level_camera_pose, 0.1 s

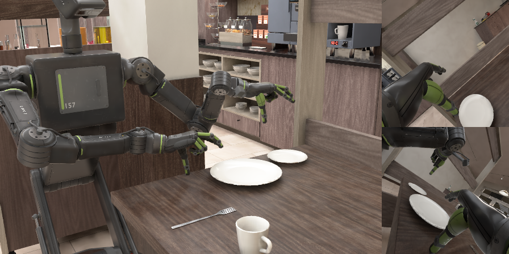R 33 448 1233, 69 72 6, 72 -70 6, 96, tips 16 -30 114, 24 105 124, 6 106 125, -10 41 65, -22 39 57. L 285 336 1375, 55 83 12, -81 56 -18, 96, tips 15 12 123, 24 -104 125, 6 -106 125, -10 -40 66, -21 -39 59. Camera 524, -1 27 96, 100 3 0
R508612558569572506572430506096t500500500i500500500m500500500r500500500l500500500 L571584594555583512419556482096t500500500i500500500m500500500r500500500l500500500

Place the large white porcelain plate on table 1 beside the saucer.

R506600558563578505577437507096t499514507r500499501l501500501 Li500498499m500500501
